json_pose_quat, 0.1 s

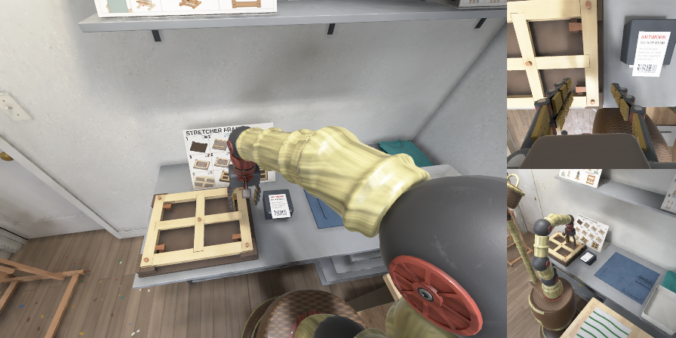R 429 223 1009, 0 3 -100, 14 -99 -3, 70. Base. Camera 53 193 1608, 66 -1 -75, -1 -100 0
{"arm": {"position": [0.429, 0.223, 1.009], "rotation": [0.017, -0.997, -0.071, 0.000], "gripper": 0.070}, "base": [0.000, 0.000, 0.000]}

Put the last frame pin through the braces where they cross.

{"arm": {"position": [0.427, 0.176, 1.008], "rotation": [0.010, -0.997, -0.070, 0.001]}}
